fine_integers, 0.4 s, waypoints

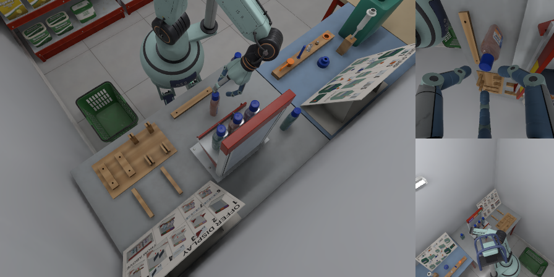R 299 73 198, -16 -48 -86, 95 -32 0, 52, tips 0 -34 147, 29 17 147, -30 17 147. Base. Camera 726 -189 975, -31 15 -94, 41 91 1
29934,7275,19816,22515,16137,-6106,5199,0,-3417,14677,2911,1693,14668,-2957,1704,14653,0,0,0

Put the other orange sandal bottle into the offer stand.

29826,6846,18014,23013,15646,-6165,5162,0,-3340,14675,2892,1690,14661,-2879,1665,14644,-4,0,0
